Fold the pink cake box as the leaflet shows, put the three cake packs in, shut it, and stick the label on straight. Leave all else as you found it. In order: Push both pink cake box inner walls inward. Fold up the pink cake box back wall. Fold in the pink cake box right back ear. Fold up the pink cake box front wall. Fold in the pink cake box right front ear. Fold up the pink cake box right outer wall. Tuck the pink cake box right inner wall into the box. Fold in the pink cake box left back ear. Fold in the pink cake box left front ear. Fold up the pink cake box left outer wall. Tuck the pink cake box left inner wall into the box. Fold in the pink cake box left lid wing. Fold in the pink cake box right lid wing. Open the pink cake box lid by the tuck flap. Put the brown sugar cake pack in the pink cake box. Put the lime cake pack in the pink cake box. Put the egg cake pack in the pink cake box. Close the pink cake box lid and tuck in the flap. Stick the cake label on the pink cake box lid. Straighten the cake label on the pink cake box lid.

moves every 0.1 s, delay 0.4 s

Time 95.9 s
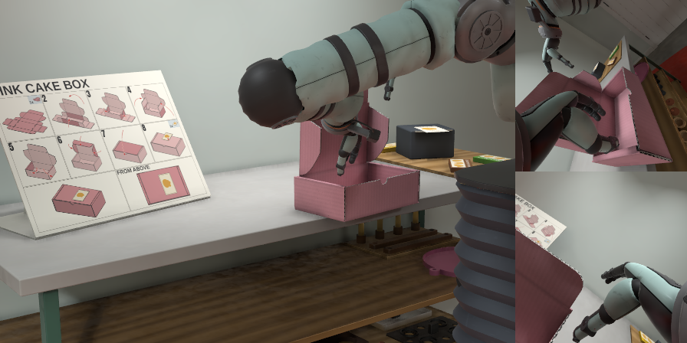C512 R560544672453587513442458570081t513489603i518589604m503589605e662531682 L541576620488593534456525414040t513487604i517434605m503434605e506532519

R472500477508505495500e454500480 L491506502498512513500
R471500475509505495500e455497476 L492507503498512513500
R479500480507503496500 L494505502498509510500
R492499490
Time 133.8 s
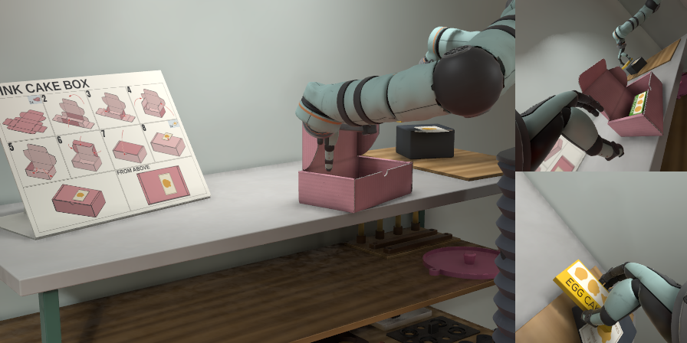C512 R597570748501600499437502577047t513509604i518569605m503569605e686530738 L532569614505587550501550413061t513498604i518424605m504423605e571529515

R497502447498495499500
R496502448499495500500
R494502448499495501500
R491502448498495502500
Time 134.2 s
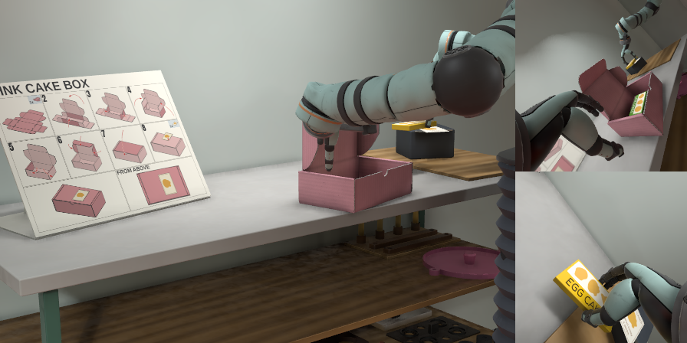C512 R596572722503600498430503572047t513509604i518569605m503569605e681533737 L532569614505587550501550413061t513498604i518424605m504423605e571529515

R488501449498495503500t499516498
R484501452498495504500
R480501454497494505500
R475501456497494507500
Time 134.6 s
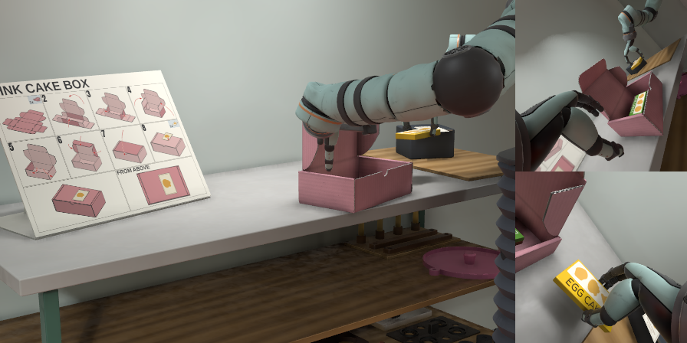C512 R594574701503600497426504567047t513509604i518569605m503569605e669537732 L532569614505587550501550413061t513498604i518424605m504423605e571529515

R471501459497495508500
R468501461497496507500
R466503464498497506500e473501472
R465508474501501502500e472497471
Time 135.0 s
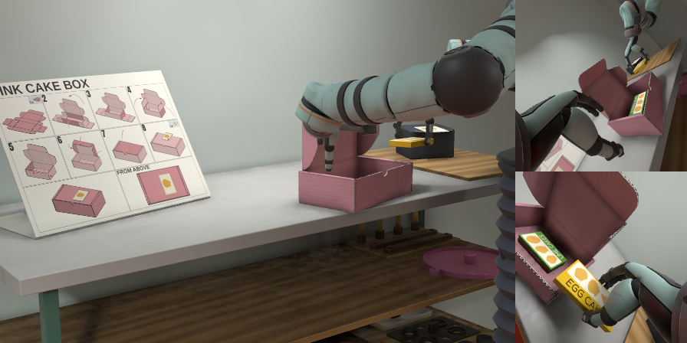C512 R584575676496600493420501559047t512510604i518569605m503569605e655543723 L532569614505587550501550413061t513498604i518424605m504423605e571529515

R464514486503505497500
R467519498505508493500
R474520507506510491500
R485521508504507494500
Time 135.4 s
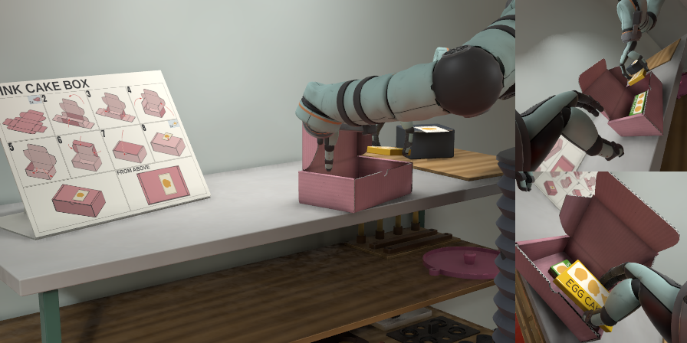C512 R568577660489599491417496556047t512510604i518568605m503569605e642545710 L532569614505587550501550413061t513498604i518424605m504423605e571529515

R495521505t501512499i499493500m501494499
R500513503t500504500i500498500m500498500
R501503502501500501500t500499500i500501500m500501500
Rt500499500i500501500m500501500
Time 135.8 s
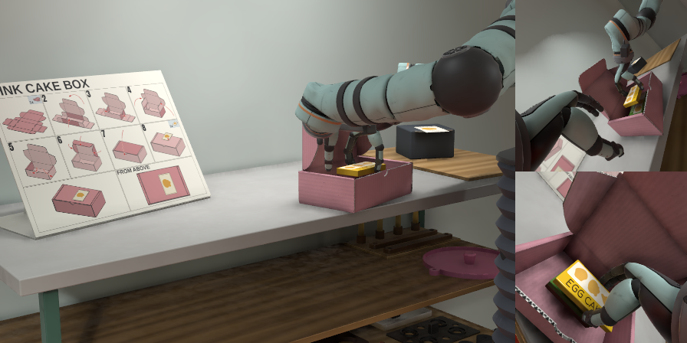C512 R555586659500600499424501565047t512510604i518568605m503569605e630543695 L532570614505587550502550413061t513498604i518424605m504423605e571529515

R501498500500500500500t500499500i500502500m500502500
Rt500498500i500502500m500502500
Rt500495500i500506500m500506500
Rt500492500i500508500m500508500
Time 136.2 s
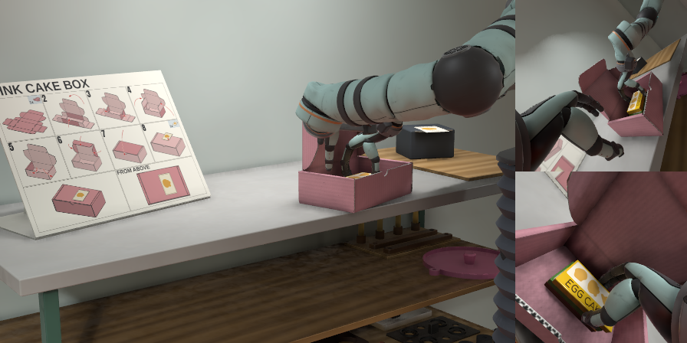C512 R554591660500600500425500566050t512508604i518570605m503570606e630544693 L533569614505587550501550413061t513498604i518424605m504423605e571529515

Rt501494500
hold
hold
hold
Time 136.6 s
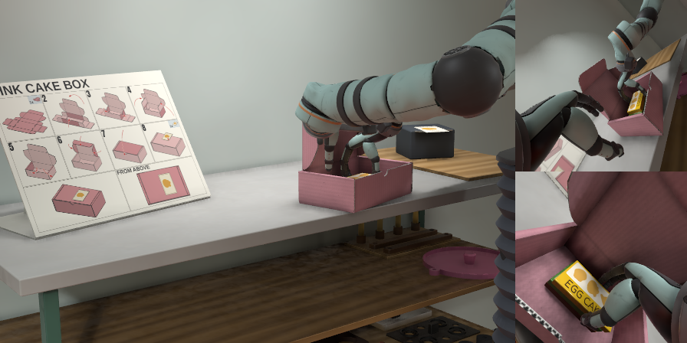C512 R554591660500600500425500566054t512506605i518572605m503572606e630544693 L532570614505587550501550413061t513498604i518424605m504423605e571529515

R502495500t500503500i500497500m500498500
R504477496501500502500t500508500i500492500m500492500e497493503
R508459490502500504500t500503500i500499500m500499500e495490503
R512457482505500509500t500506500i500497500m500498499
R514464477507500513500t500501500i500498500m500498500
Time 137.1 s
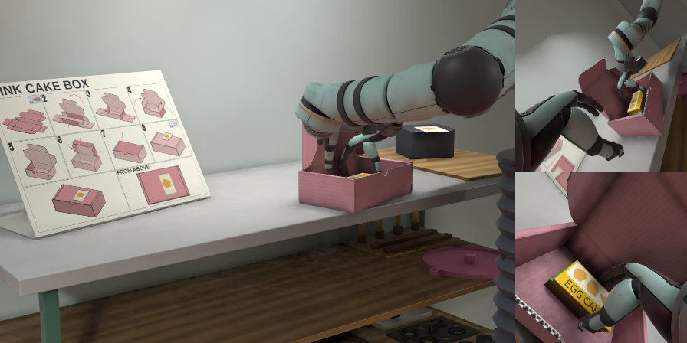C512 R554591660500600500425500566067t513500605i518579605m503579606e630544693 L532569614505587550501550413061t513498604i518424605m504423605e571529515

R510479483505500509500t500504500i500495500m500495500
Rt500504500i500495500m500495500
Rt500504500i500495500m500495500
Rt500503500i500498500m500499500
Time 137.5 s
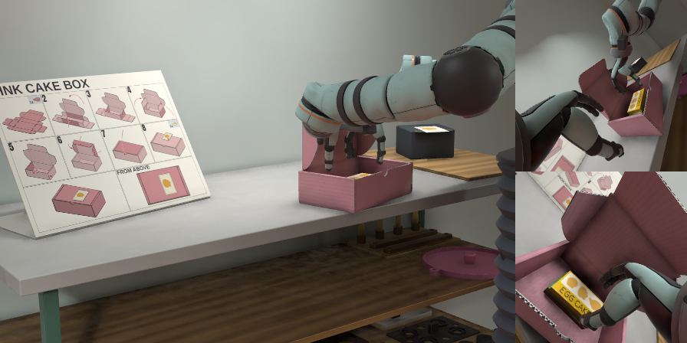C512 R557578656492600504425492566058t513505605i518575605m503576605e629542694 L532569614505587550501550413061t513498604i518424605m504423605e571529515

Rt500509499i500494499m500497499
Rt500501500i500499500m500499500
R502498500t500506500i500495500m500496500
Rt500497500i500502500m500499500
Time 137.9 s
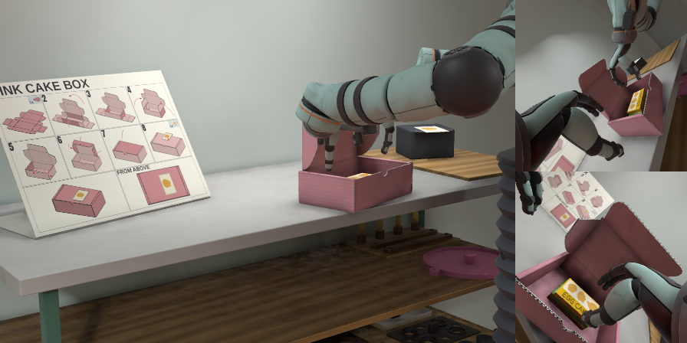C512 R558573652485598508426483565048t513509605i518569605m503570605e629543692 L532569614505587550501550413061t513498604i518424605m504423605e571529515

R502499501i500502500
Rm500501500
hold
hold
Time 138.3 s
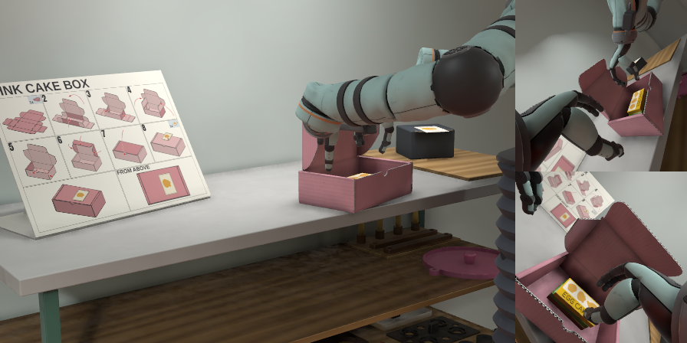C512 R559573652485598508426483565041t513514604i518566605m503568605e629543692 L532569614505587550501550413061t513498604i518424605m504423605e571529515

L496498505499496493500e493501506
L490498509499493486500e489504510
L487497511499492485500e487503512
L488498511499492485500e488502511
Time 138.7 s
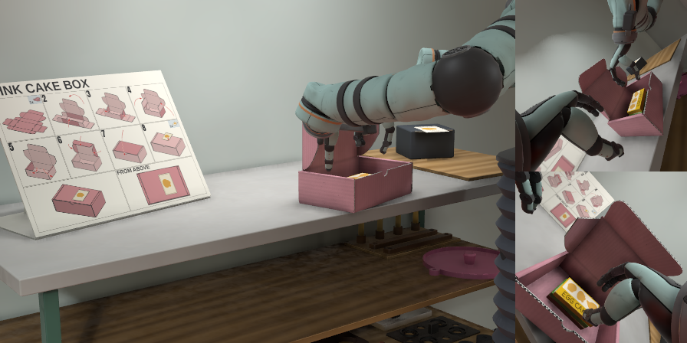C512 R559573652485598508426483565044t513511604i518567605m503567605e629543692 L532569614505587550501550413061t513498604i518424605m504423605e571529515

L489498510499491485500e490505511
L489498510499491485500
L489498509499492485500
L489499509499492485500
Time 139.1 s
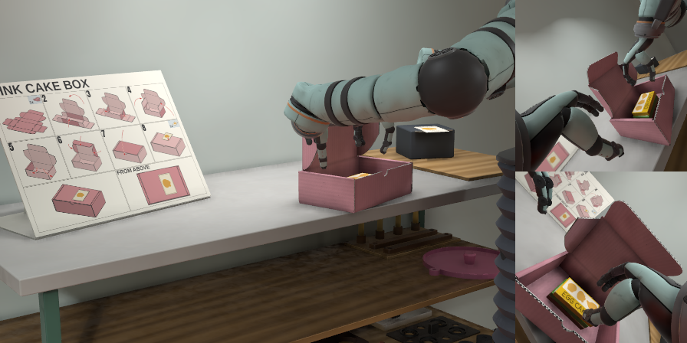C512 R559573652485598508426483565044t513511604i518568605m503567605e629543692 L528569618518585549520546414061t513498604i518424605m504423605e567530518

L489500510499491485500e491505512
L489500510499491485500e492506512
L490500509499492485500
L491500509499492485500
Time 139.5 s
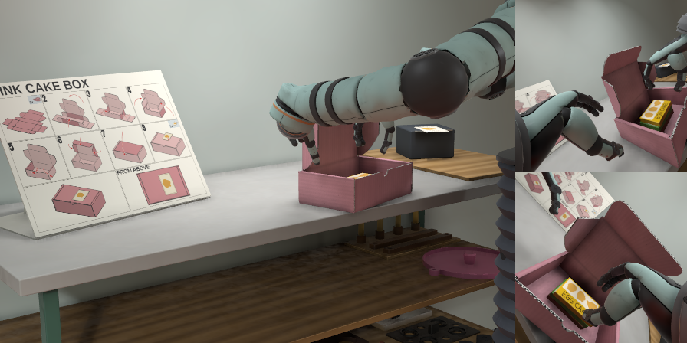C512 R559573652485598508426483565044t513511604i518568605m503567605e629543692 L523569622532580551541537417061t513498604i518424605m504423605e562530523

L491501510499491485500
L491501511499491485500
L492501514499492485500
L493502518499492486500
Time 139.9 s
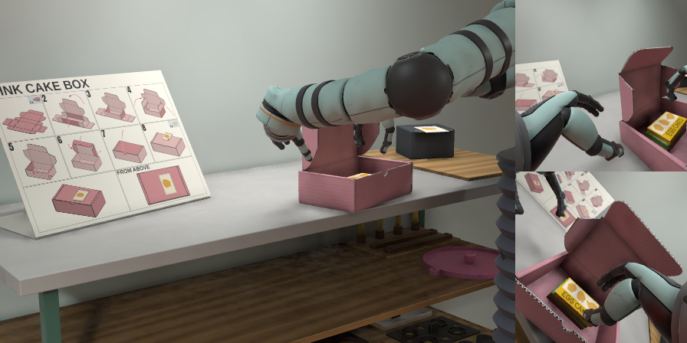C512 R559573652485598508426483565044t513511604i518568605m503567605e629543692 L518570627544572554559523422061t513498604i518424605m504423605e558531529

L497502526499494490500
L503501532499497495500
L512500527
L519500517500499500500t500496500i500504500m500503500
